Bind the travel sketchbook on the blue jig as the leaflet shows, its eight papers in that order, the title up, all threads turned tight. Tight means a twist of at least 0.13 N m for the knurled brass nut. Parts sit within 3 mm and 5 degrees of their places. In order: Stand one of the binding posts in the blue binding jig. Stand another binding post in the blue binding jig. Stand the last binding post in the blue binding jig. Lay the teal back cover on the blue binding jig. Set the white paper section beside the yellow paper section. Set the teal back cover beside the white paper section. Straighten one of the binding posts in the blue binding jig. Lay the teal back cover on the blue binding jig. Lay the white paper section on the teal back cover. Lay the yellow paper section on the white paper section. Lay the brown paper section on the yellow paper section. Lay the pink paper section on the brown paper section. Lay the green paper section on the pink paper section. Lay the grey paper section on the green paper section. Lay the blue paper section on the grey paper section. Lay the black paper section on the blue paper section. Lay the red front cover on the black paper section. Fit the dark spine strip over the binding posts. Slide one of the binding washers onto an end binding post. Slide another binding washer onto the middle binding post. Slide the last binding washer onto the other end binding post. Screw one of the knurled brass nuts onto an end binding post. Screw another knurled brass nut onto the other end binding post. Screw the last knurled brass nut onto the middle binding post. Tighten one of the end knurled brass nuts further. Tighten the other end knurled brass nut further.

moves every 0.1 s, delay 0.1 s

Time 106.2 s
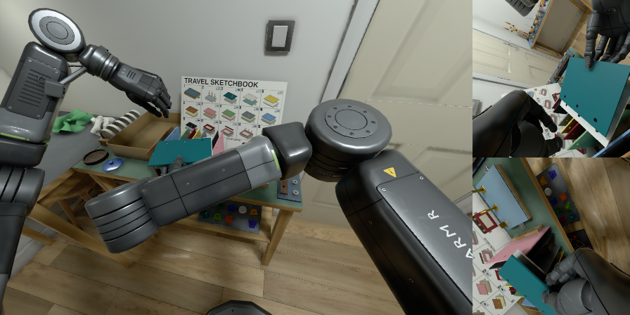C543 R464572322482498598511599504000t515541624i521554625m505553625r488550621l472551609e539534293 L447553354509591541402500521001t515465625i516442626m507456574r490459566l478461560e396555288 E504533

R501509499t500505499i499497499m500499500r500499500e498513502
Rt500499500i500501500m500501500r500501500l500501500
Rt500499500i500501500m500501500r500502500l500502500
Rt500499499i501502500m500502500r500502500l500503500
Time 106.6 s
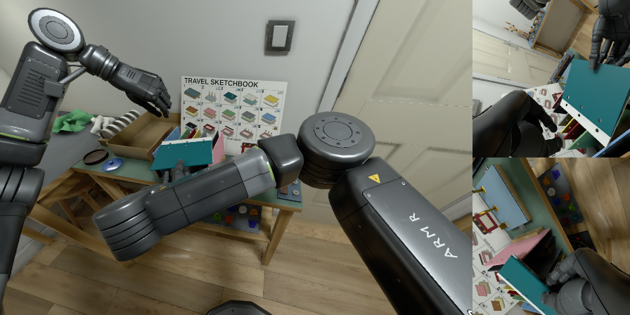C543 R464575322482497598513599506001t515539625i521556625m505554625r488551621l472552609e538539294 L447553353509591541402500521001t515465625i516442626m507456574r490459566l478461560e396555288 E504533

Rt500498499i500502500m500503500r500503500l500503500
Rt500493500i500506500m500506501r500507500l500506500
Rt500494500r500508500l500506500
Rt500496500l500506500
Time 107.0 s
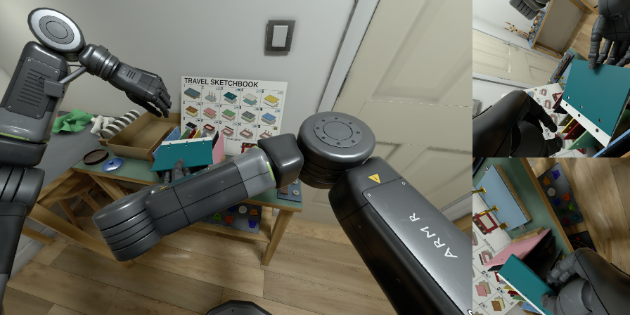C543 R464575322482497598513599506010t515535624i521560625m505559625r488556621l472557609e538539294 L447553353509591541402500521001t515465625i516442626m507456574r490459566l478461560e397555288 E504533

Rm499501500l500505500
R501499499501500501500
R501503498501500503500r500501500
R502507495502500506500e503517503
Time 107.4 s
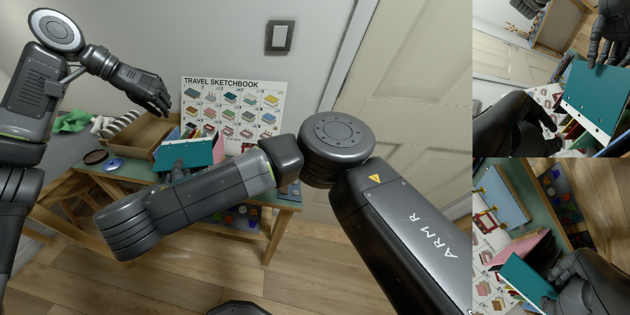C543 R464575322482496598512599506014t515533624i521563625m504561625r488560621l472563609e538539294 L447553353509591541402500521001t515465625i516442626m507456574r490459566l478461560e397555288 E504533

R503507487e499522502
R505504478501501503500e497518501
R508500474499503503500i500498500
R511497476496505506500l501500500
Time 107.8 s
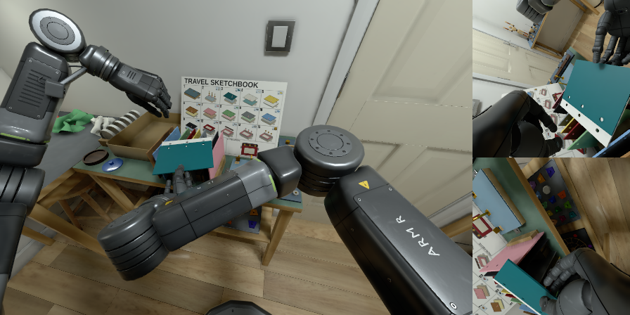C543 R466578317483494598507599507014t515533624i521562625m504561625r488561621l472563609e538545295 L447553354509591541402500521001t515465625i516442626m507456574r490459566l478461560e396555288 E504533

R514494486493508510500e507500502
R517492496491510513500e512492502
R518490502491512514500e516482502
R518490503490512514500e518478501
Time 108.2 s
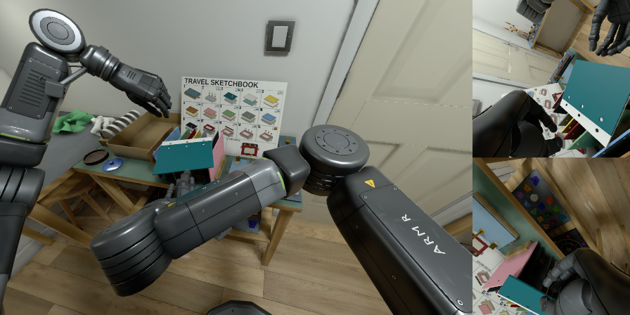C543 R471577313494502600494600498013t515533624i521561625m504561625r488561621l473563609e540545295 L447553354509591541402500521001t515465625i516442626m507456574r490459566l478461560e397555288 E504533

R517489503490512515500e518473499
R518489503490512515500e521472498
R518489503490512515500e523472497
R518489503490512514500e524474496
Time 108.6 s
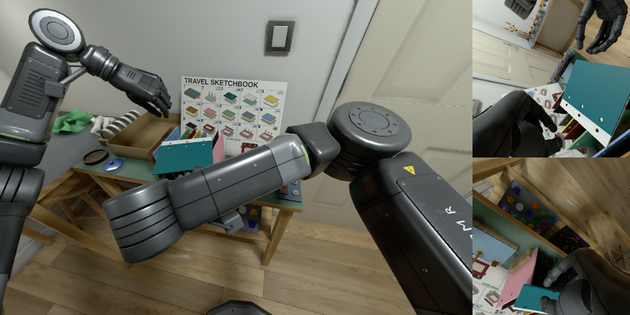C543 R478573314509515599474596488013t515533624i521561625m504561625r488561621l473563609e548536295 L447553354509591541402500521001t515465625i516442626m507456574r490459566l478461560e396555288 E504533

R518489503489512515500e524480496
R518489503489512515500e526490498
R519490503489512515500
R519489504490512514500
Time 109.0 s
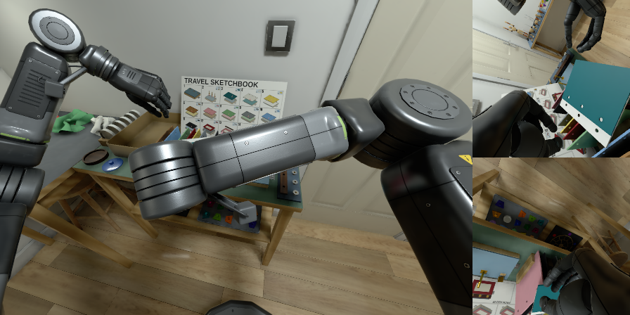C543 R485570315519531593454586480013t515533624i521561625m504561625r488561621l473563609e557528294 L447553354509591541402500521001t515465625i516442626m507456574r490459566l478461560e396555288 E504533

R519490504490512514500
R519490505490512515500
R517492506490512514500
R516494508491513514500t500497500i500503500m500503500r500503500l500503500
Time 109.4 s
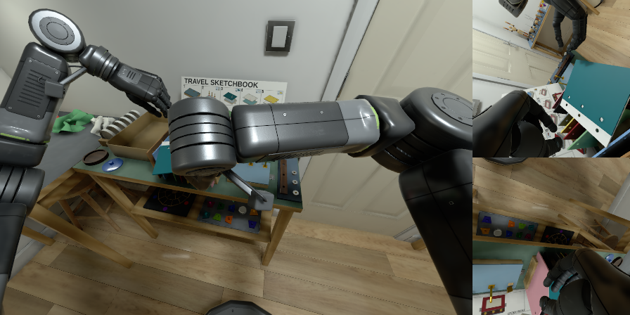C543 R492568317526548584435573478013t515533624i521561625m504561625r488561621l473563609e567531294 L447553354509591541402500521001t515465625i516442626m507456574r490459566l478461560e396555288 E504533

R514496511491514514500t500492500i500509500m500509500r500509500l500509500
R513499514491514514500t500486500i500514500m500512500r500513500l500511500
R512501517491514513500t500486500i500514500m500513500l500512500
R511503519491514513500m500509500r500509500l500509500
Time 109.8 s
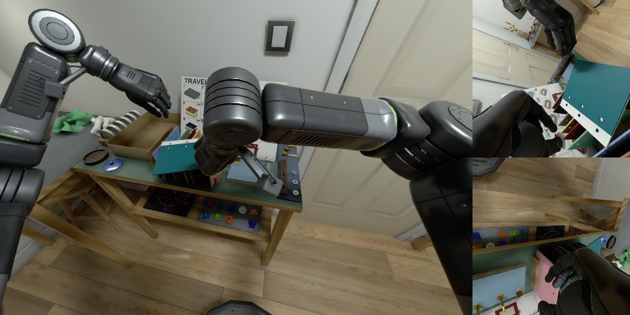C543 R497567321530563572420557483033t515523624i521571625m504570625r488571621l473573609e575535294 L447553354509591541402500521001t515465625i516442626m507456574r490459566l478461560e396555287 E504533

R510504520491514513500l500506500
R509505522491514513500m500502500
R508506522492514513500
R509506522492515513500
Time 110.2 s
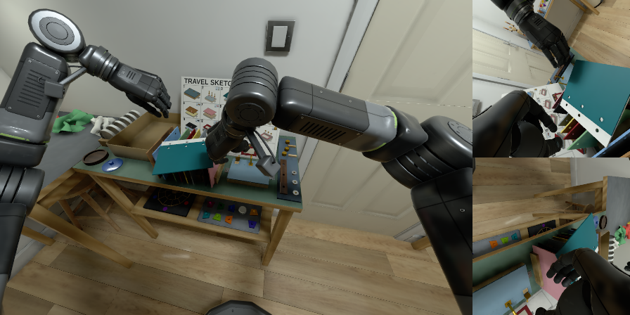C543 R500570329530576558409541493047t515516624i521578625m504577625r488578621l473580609e580541294 L447553354509591541402500521001t515465625i516442626m507456574r490459566l478461560e396555287 E504533

R509506522492515513500
R509506522491515513500
R509507522491514513500
R510507522491514513500
